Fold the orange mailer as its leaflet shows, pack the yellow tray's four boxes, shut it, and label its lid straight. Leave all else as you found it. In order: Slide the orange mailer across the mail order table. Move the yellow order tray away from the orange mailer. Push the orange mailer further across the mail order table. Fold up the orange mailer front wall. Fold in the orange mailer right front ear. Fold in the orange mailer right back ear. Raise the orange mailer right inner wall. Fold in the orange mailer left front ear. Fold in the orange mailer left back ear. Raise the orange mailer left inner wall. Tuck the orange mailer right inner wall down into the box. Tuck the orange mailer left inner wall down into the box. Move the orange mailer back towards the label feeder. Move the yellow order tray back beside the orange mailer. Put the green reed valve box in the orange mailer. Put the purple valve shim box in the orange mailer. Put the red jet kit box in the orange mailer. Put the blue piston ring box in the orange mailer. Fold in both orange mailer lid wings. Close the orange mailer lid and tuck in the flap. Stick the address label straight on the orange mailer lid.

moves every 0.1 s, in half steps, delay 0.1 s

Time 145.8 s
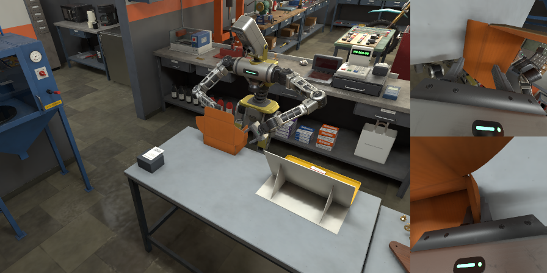C534 R497771632474588461418500557009e483723719 L559748603441571539441429539064e655682600

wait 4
L499502501
hold
hold
hold
L479502511492502490500e475486488
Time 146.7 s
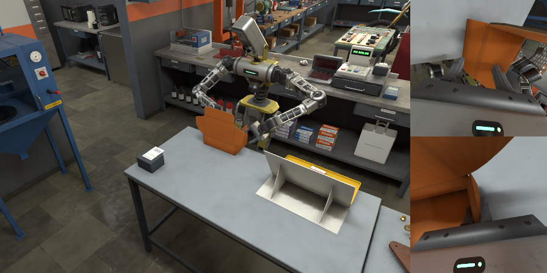C534 R497771632474588461418500557009e483723719 L559748603441570539441429539064e655682600

L459506522488504481500e444472476
L452512526485502478500e431474475
L456520525485500478504
L463530523486500482500
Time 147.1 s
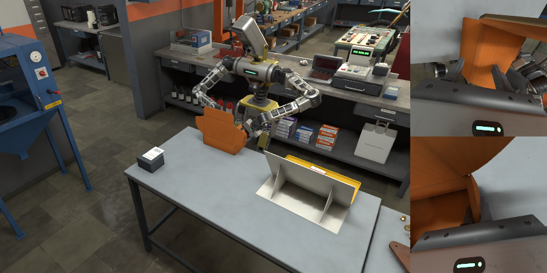C534 R497771632474588461418500557009e483722719 L552750607450579535435439545063e646678596

L470538518488500484500
L482544511488500481500
L492544506485500478495
L499538501483500474500
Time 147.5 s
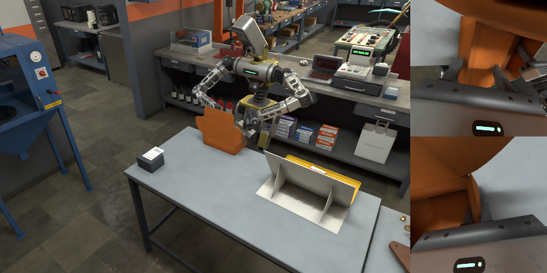C534 R497771632473588461418500557009e483722719 L546757611462589526427454550068e632677593

L499534499482500473488e428480502
R500512500500500500500 L501532499480500471500
L501530499480500471486
L507530495480500471500e441510508
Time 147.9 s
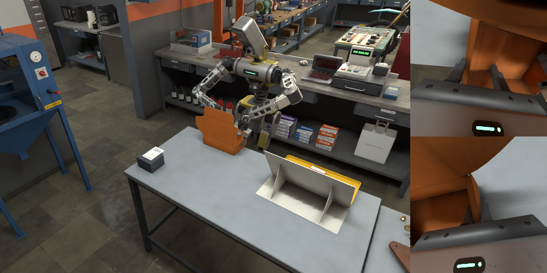C534 R497771632473588462418500557009e482723719 L547764610485598510419482556046e617672593

L501526496482500475496e448518509
L498520487480498492500e473512505
L492512482476498511497e500508500
L489506476474500517500e511508497
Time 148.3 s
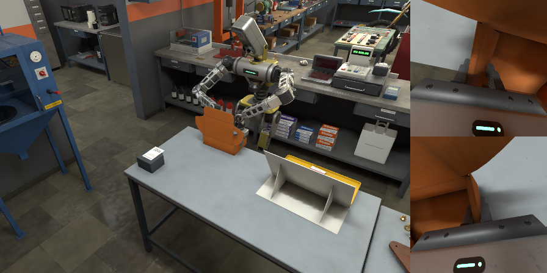C534 R497771632473588462418500557009e483722719 L547768609498600496418500557039e607674595

L488504475473500518497e513512495
L488504475474500520500e511512497
L486504477475500518497
L488502475474500517500
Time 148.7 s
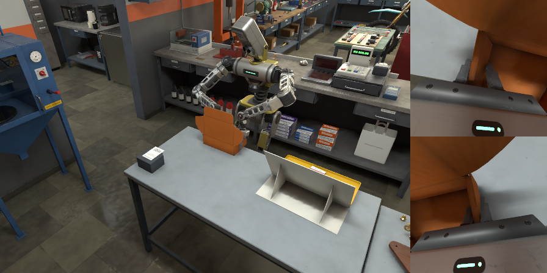C534 R497771632473589462418500558009e483723719 L545769604482595475418500557033e609676595

L489502476474500517490e508526500
L498504482483500509490
L502506486494498503490
L508508485497498500490
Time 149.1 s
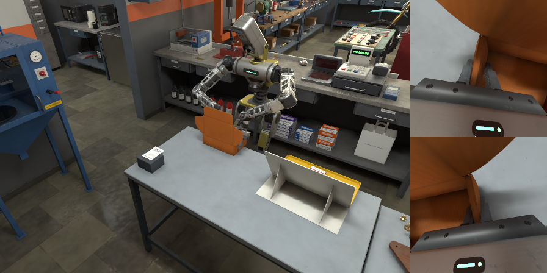C534 R497771632473588462419500558009e483722719 L543768601473589463418499557027e611679594

L512508484497498497490
L511508485496498496490
L509510487496496496490
L508510488497496494490
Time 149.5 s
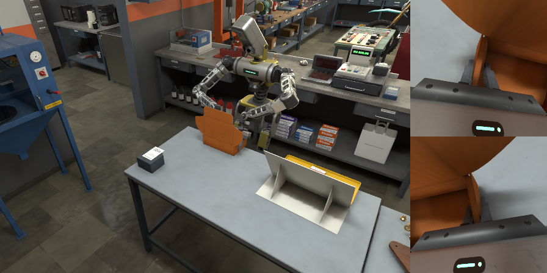C534 R497771632473589462419500558009e483722719 L544768600471588463419497558022e613679594

L507510490497496494490
L507510490497498494490
L505510491497498494490
hold
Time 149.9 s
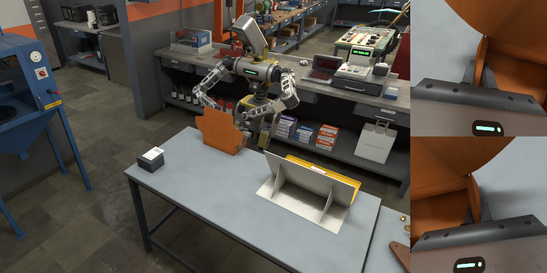C534 R497771632473589462419500558009e483722719 L544768600471588463418497558018e614679594

L504510493497498494505
L501510493
L498508496498498496506
L501498496488500492500
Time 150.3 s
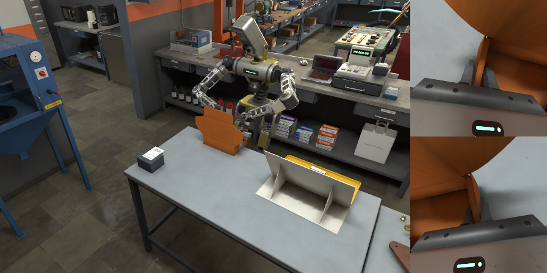C534 R497771632473589462419500558009e483722719 L544769599472588461418499557029e613680594

L503490494475500486505
L505488491468502482500
L505488491467504483504e462518512
L505488491467504483500e464522513
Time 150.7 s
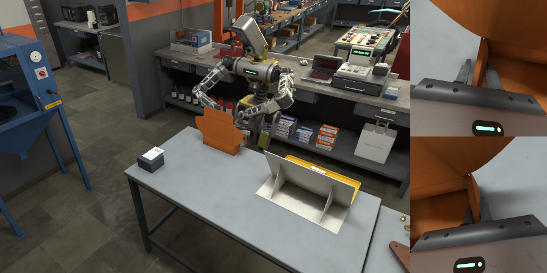C534 R497771632473589462418500558009e483722719 L545767597481582446419518556038e606680595

L504488493467504483500e464518513
L505494491475502486500e478520510
L508504491e500522503
L508514491
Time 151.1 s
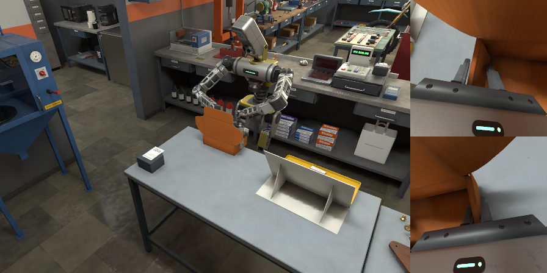C534 R497771632474589462418500558009e483722719 L545765597486571431424537553039e600685598

L507522490
L508528491
L510532492
L508536494
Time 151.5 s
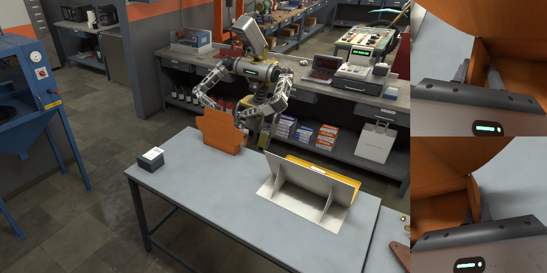C534 R497771632473589462418500558009e483722719 L545767597486571431423536553041e600687598

L507542495
L506542497500498497500
R499512504 L504542496
hold
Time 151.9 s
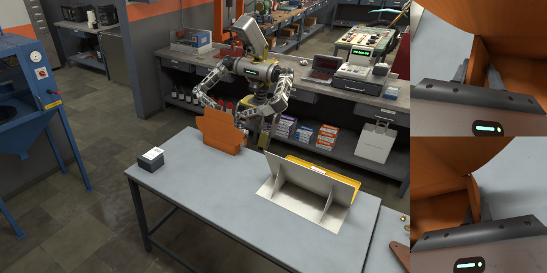C534 R497771632473589462418500558009e483722719 L545768597486572432424536554042e600688598

hold
L503524494494498500510
L503510494494498500505
L500496494
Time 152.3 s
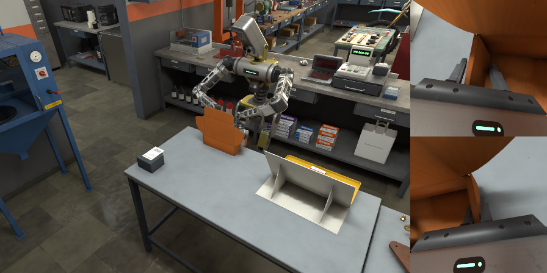C534 R497771632473589462418500558009e483723719 L546769597487573433425537554051e600688598

R497512503 L500488494496498504485e499488499
L499492499509496511500
L497504500523494516490
L497512503531494517490
